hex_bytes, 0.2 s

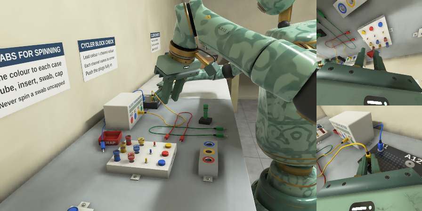R -39 344 1152, -74 40 -54, -60 -1 80, 12. L 23 176 584, -24 92 32, -80 0 -59, 25. Base. Camera 397, -2 32 95, 100 5 0

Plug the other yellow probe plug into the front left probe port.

8008018008117F87F3C617CC7B986B7E58157CEB36800800800
